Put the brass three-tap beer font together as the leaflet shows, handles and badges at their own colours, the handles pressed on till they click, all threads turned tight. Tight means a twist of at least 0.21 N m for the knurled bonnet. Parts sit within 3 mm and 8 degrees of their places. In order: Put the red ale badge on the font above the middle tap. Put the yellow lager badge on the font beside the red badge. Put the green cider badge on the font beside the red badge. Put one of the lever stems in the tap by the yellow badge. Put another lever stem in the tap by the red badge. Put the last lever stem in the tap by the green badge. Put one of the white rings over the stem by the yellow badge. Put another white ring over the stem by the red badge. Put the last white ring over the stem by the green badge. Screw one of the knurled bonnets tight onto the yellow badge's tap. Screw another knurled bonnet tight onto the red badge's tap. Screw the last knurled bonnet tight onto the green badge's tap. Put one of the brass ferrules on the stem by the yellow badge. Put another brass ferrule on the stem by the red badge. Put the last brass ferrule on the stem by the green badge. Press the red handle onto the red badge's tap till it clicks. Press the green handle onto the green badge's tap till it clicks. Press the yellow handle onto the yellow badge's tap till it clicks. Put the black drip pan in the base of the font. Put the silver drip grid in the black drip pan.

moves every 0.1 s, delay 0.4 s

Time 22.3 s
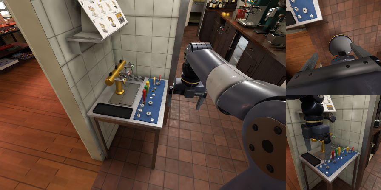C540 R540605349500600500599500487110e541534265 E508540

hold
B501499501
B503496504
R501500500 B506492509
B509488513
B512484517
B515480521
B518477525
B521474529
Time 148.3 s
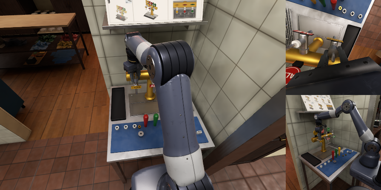C548 R486630393500600500418500442032e514549317 E492547

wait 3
R501499499500500500510
R501499499500500500509
hold
hold
R501500499500495500500
R501501499500480501500
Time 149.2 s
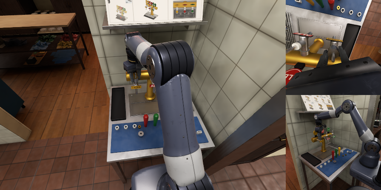C548 R486630393500600500418500443040e514550317 E492547

R501501499500465501500
R501500499500455500500
R500499499501449500500
R500499499501448500500
R501499499500446500500
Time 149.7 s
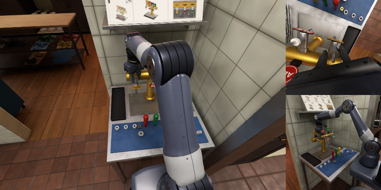C548 R486630393499600499431499428041e514550317 E492547

R501500499500446500500
R501500499500447500500
R501499499500447500500
R501499499500445500500
R501499499500446500500
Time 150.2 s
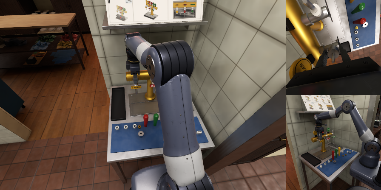C548 R486630393500600500519500402041e514549317 E492547

R501499499500446500500
R501499499500446500500
R501499499500447500500
R501499499500447500500
R501499499500446500500
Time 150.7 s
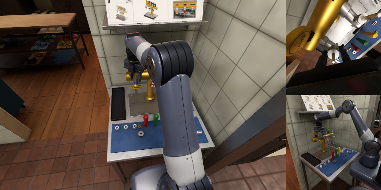C548 R486630393500600500593500463041e514549317 E492547

R500499499500446500500
R500499499500446500500
R501500499500446500500
R501500499500445500500
R501499499500445500500
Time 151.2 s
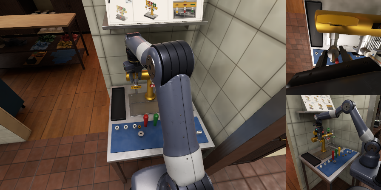C548 R486630393500600500582500557041e514549317 E492547

R501499500500446500500
R501499500500447501500
R501499499500447501500
R501499499501447500500
R501499499501447500500
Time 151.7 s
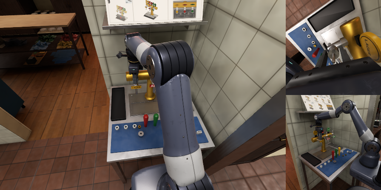C548 R486630393500600500494500600041e514550317 E492547

R501499499500447500500
R501499499500449500500
R501499499500455500500
R500499499500465500500
R500499499500482500500
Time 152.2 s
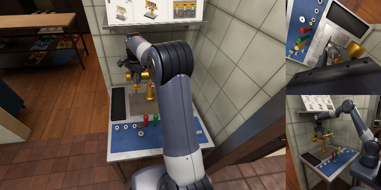C548 R486630393500600500414500550041e514549317 E492547

R501500499
hold
R501499499501500500488
hold
hold
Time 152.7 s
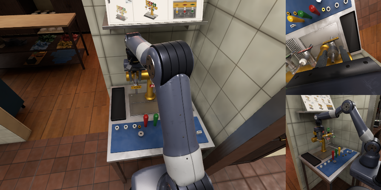C548 R486630393500600499400500492041e514550317 E492547

hold
hold
R501499499500500501495
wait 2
R501499499500516500500
R500499499500533500500
R500500499500544501500
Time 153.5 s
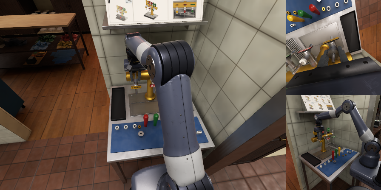C548 R486630393500600500400500492032e514549317 E492547

R500500499500549501500
R501499499500553500500
R501499499500554501500
R501500499500554501500
R501500499500554500500
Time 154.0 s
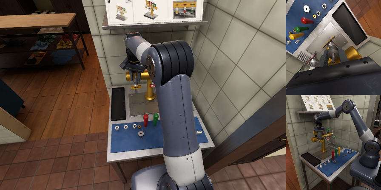C548 R486631393500600500409500541032e514549317 E492547

R501500499500554500500
R501500499500553500500
R501500499500552500500
R501500499500553500500
R501500499500554500500
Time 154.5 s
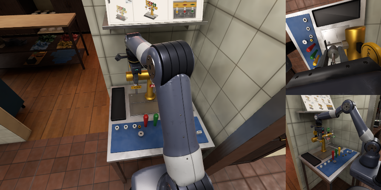C548 R486631393500600500496500600032e514549317 E492547

R501500499500554501500
R501500499500553501500
R501500499500555500500
R501500499500554500500
R501500499500554500500
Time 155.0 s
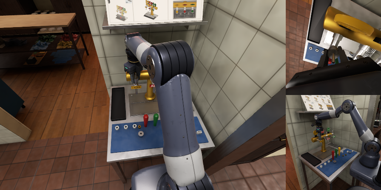C548 R486631393500600500575500567032e514550317 E492547

R501499499500553500500
R501499499500554500500
R501500499500553500500
R501500499500553500500
R501500499500554500500
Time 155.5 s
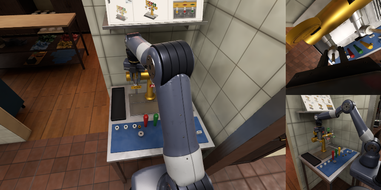C548 R486631393500600500593500463032e514549317 E492547

R500500499500555501500
R500500499500554501500
R501499499500554500500
R501499499500554500500
R501499499500552500500
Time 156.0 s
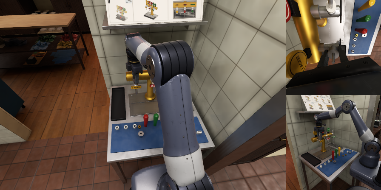C548 R486631393500600500529500404032e514550317 E492547

R501499499500547500500
R501499499500539500500
R501499499500523500500
hold
hold
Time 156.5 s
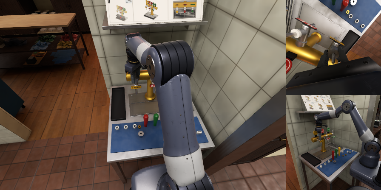C548 R486631393500600500436500423032e514550317 E492547

hold
R501499499500500500510
R501499499500500500509
hold
hold
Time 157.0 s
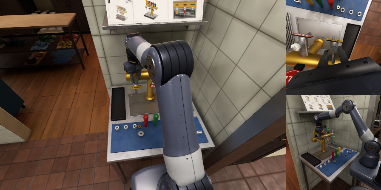C548 R486631393500600500417500444032e514550317 E492547

R500500499500491500500
R500500499500477500500
R501499499500463500500
R501499499500452500500
R501499499500448501500
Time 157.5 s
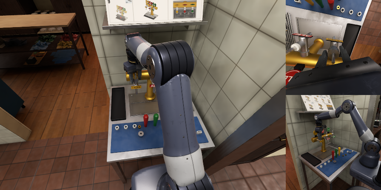C548 R486631393500600500418500443041e514550317 E492547

R501499499500447501500
R501499500500446500500
R501499499501445500500
R501499499500445500500
R501499499500446500500
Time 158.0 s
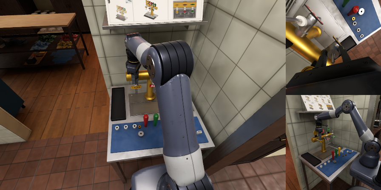C548 R486631393500600499482499402041e514550317 E492547

R501500499500446500500
R501499499500447500500
R501499499500446500500
R500499499500446500500
R500499499500447500500
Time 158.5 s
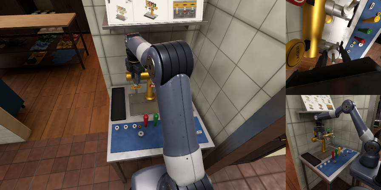C548 R486631393500600500573500432041e514550317 E492547

R501499499500447500500
R501499499500446500500
R501499499500447500500
R501499499500446500500
R501500499500446500500
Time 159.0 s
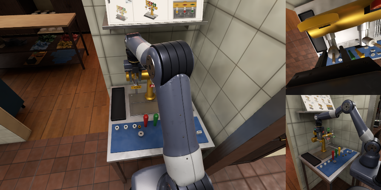C548 R486631393500600500597500526041e514550317 E492547

R501500499500445500500
R501499499500447500500
R501499500500447501500
R501499500500447501500
R501499499501446500500
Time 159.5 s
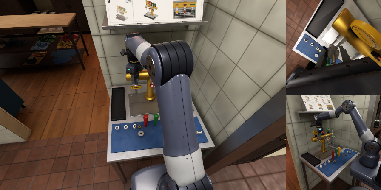C548 R486631393500600500530500595041e514550317 E492547

R500499499501446500500
R500499499500445500500
R501500499500446500500
R501499499500451500500
R501499499500456500500
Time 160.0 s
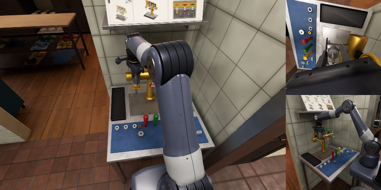C548 R486631393500600500436500577041e514550317 E492547

R501499499500469500500
R501499499501486500500
hold
hold
R501499499500500500487
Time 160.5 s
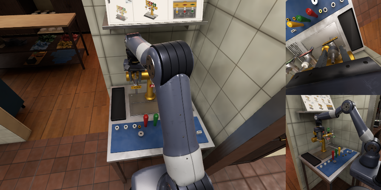C548 R486631393500600499400500498041e514550317 E492547

hold
hold
hold
hold
R501499499500501501495
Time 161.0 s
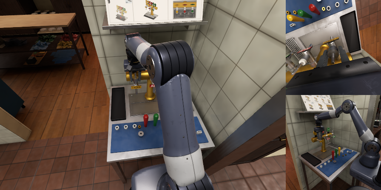C548 R486631393500600500400500491033e514549317 E492547

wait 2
R500499499500515500500
R500500499500532500500
R500500499500544501500
R501500499500550501500
R501500499500553501500
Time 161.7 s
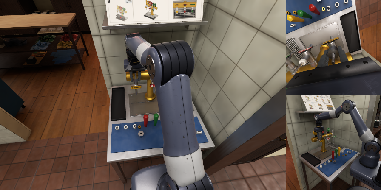C548 R486631393500600500400500495032e514549317 E492547

R501500499500553501500
R501500499500553501500
R500500499500554501500
R500500499500554500500
R500500499500553500500
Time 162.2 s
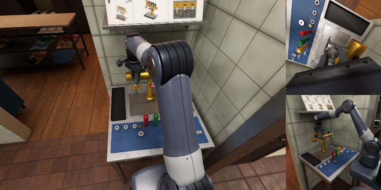C548 R486631393500600500431500573032e514550317 E492547

R501500499500553501500
R501500499500553500500
R501500499500554500500
R501500499500554500500
R501500499500554500500
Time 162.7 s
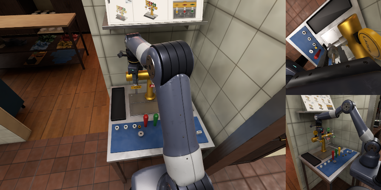C548 R486631393500600500524500597032e514550317 E492547

R501500499500554500500
R501500499500553500500
R501500499500553500500
R501500499500554500500
R501500499500554500500
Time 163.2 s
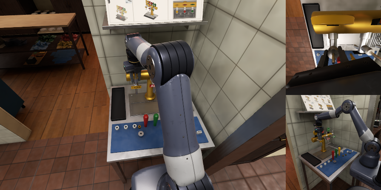C548 R486631393500600500598500522032e514550317 E492547

R501500499500554500500
R501500499500553500500
R501500499500554500500
R501500499500555500500
R501500499500554500500
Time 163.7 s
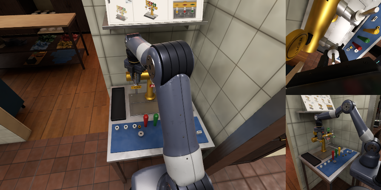C548 R486631393500600500578500438032e514550317 E492547

R501500499500553500500
R501500499500553500500
R501499499500553500500
R501499499500548500500
R501499499500539500500
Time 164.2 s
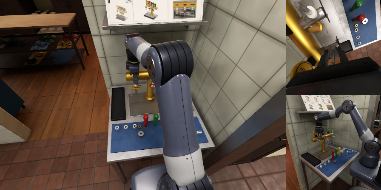C548 R486631393500600500490500400032e514550317 E492547

R501499499500522500500
R501499499500508500500
hold
hold
R501499499500500500510
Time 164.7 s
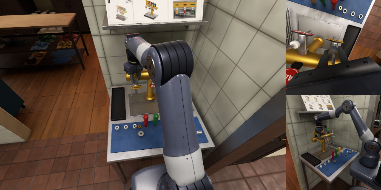C548 R486631393500600500420500441032e514550317 E492547

R501499499500500500509
hold
hold
R500500499500497500500
R500500499500485500500
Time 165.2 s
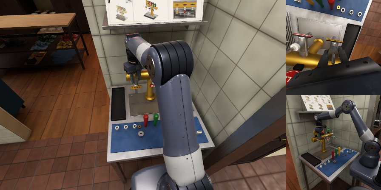C548 R486631393500600500418500443037e514550317 E492547

R501499499500470500500
R501499499500457501500
R501499499500450501500
R501499499500447500500
R501499499501446500500
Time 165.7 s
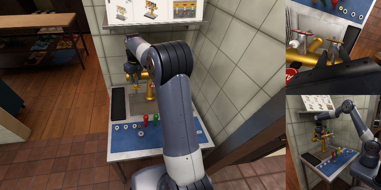C548 R486632393500600500428500431041e514550317 E492547

R501499500501446500500
R501499499500447500500
R501499499500446500500
R501499499500446500500
R501499499500446500500
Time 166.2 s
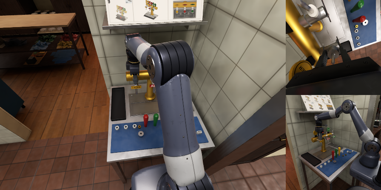C548 R486631393500600500513500401041e514550317 E492547

R500500499500446500500
R500500499500447500500
R501499499500446500500
R501499499500447500500
R501499499500446500500
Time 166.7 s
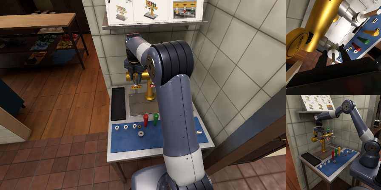C548 R486631393500600500590500457041e514550317 E492547

R501499499500446500500
R501499499500447500500
R501499499501446500500
R501499500501447500500
R501499499500447500500
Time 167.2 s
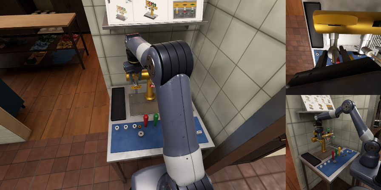C548 R486631393500600499579501561041e514550317 E492547

R501500499500446500500
R501499499500445500500
R501499499500446500500
R501499499500447500500
R501499499500447500500
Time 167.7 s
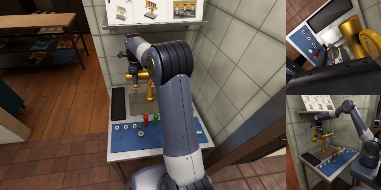C548 R486631393500600500501500600041e514550317 E492547

R501499499501446500500
R500500499501448500500
R500499499500453500500
R501499499500462500500
R501499499500477500500
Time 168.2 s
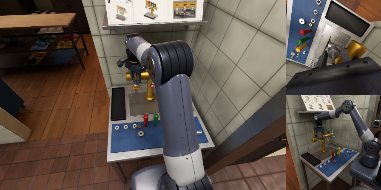C548 R486631393500600499416500555041e514550317 E492547

R501499499
hold
R501499499500500500483
hold
hold
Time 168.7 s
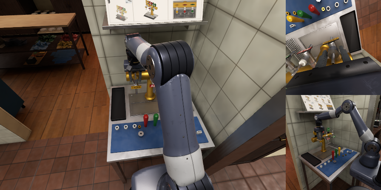C548 R486631393500600500400500492041e514550317 E492547

hold
hold
hold
R501499500500516501490
R501500500500534501500
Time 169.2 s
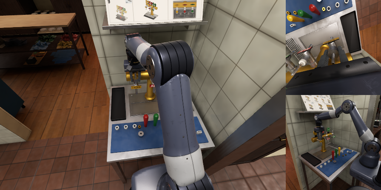C548 R486631393500600500400500492032e514550317 E492547

R501500500500545500500
R501500500500552500500
R501500499500555500500
R501500499500555500500
R501500499500555500500
R501500499500556500500
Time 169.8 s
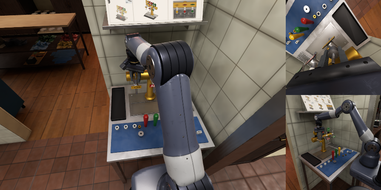C548 R486631393500600499409500542032e514550317 E492547

R501500499500555500500
R501500499500556500500
R501500499500555500500
R501500499500556500500
R501500499500555500500
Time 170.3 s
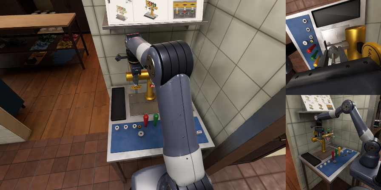C548 R486631393500600500489500599032e514550317 E492547

R501500499500555500500
R501500499500556500500
R501500499500555500500
R501500499500555500500
R501500499500555500500
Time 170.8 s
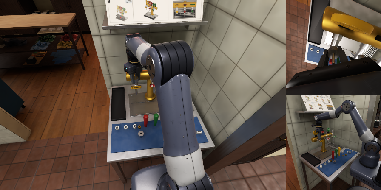C548 R486632393500600500580500561032e514550317 E492547

R501500499500554500500
R500500499500554500500
R500500499500548500500
R500500499500541500500
R500500499500531500500
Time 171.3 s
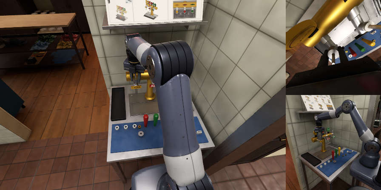C548 R486632393500600500589500454032e514550317 E492547

R500500499500523500500
R500499499500522500500
R500499499500524500500
R501499499500523500500
R501499499500519501500
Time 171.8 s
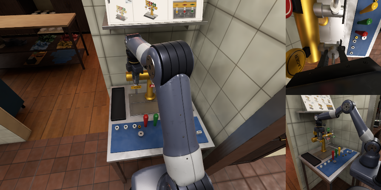C548 R486632393500600500543500410032e514550317 E492547

R501499499500512500500
R501499499500506500500
hold
hold
R501499499500502500512
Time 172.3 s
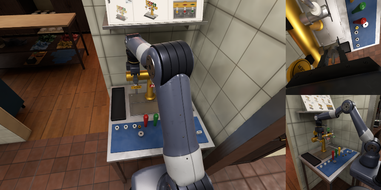C548 R486632393500600500508500400031e514550317 E492547

hold
hold
hold
hold
hold
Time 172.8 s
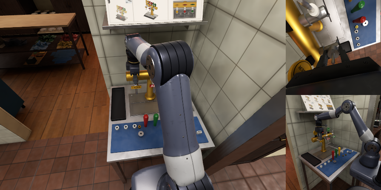C548 R486632393500600500505500400041e514550317 E492547

R508499500
R516496499
R522489497500497500500
R523480493500494500500
R516470487500489500500
R507466481500485500500
R502480476500483500500
